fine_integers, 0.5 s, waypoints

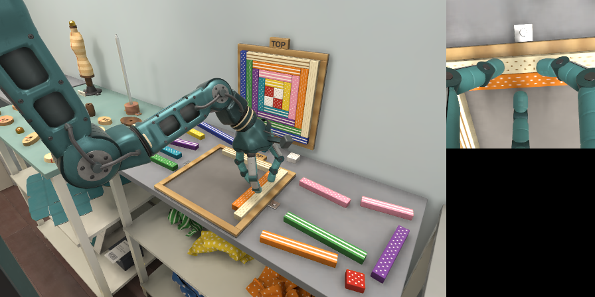R 490 52 50, 10 -17 -98, -99 9 -11, 41, tips 0 -30 152, 25 14 152, -25 14 153. Base. Camera 216 -421 472, 31 80 -52, 93 -38 -3
48981,5192,5000,20688,-22875,2998,4144,0,-2950,15216,2504,1446,15229,-2480,1432,15258,0,0,0

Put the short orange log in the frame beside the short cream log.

48190,-3630,5090,13051,-28567,1579,4425,0,-2988,15235,2522,1498,15234,-2656,1518,15245,6,0,1
